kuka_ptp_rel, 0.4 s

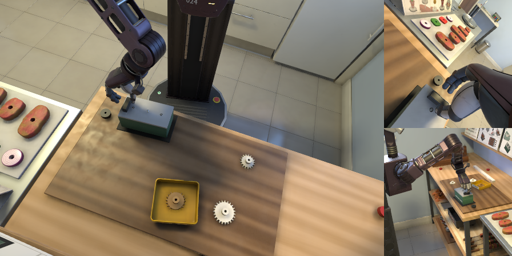R joints 125 24 -143 111 -78 76 -15, 451 -184 116, 5 11 -99, -10 -99 -12, 30, tips 13 18 104, 20 60 105, 6 60 105, -8 34 51, -18 33 47. Torso joints 611. Base. Camera 818 -13 665, -48 4 -88, -8 99 9

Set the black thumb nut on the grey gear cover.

PTP_REL {A1 4.06, A2 12.01, A3 -3.66, A4 12.77, A5 -27.30, A6 -5.68, A7 -25.19}
GRIP(40.4)
SET_thumb({thumb_x 0.0, thumb_y -1.6, thumb_z 0.1})
SET_index({index_x 0.0, index_y 1.6, index_z 0.0})
SET_middle({middle_x 0.0, middle_y 1.6, middle_z 0.1})
SET_ring({ring_x 0.1, ring_y 1.1, ring_z 3.1})
SET_little({little_x 0.9, little_y -0.1, little_z 1.1})
